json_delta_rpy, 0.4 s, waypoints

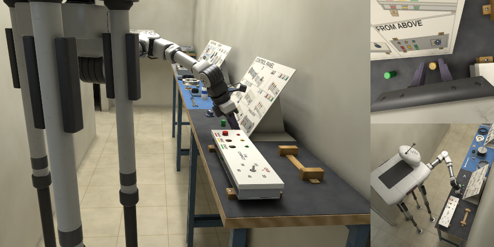R 473 -427 36, 23 -42 -88, -88 -48 0, 31. Base. Camera -611 -528 405, 91 25 -32, 27 -96 3

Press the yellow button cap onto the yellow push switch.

{"arm": {"position": {"x": 0.3, "y": 0.3, "z": -2.8}, "rotation": {"roll": -0.1, "pitch": 0.0, "yaw": 0.0}, "grip": 0.00}}
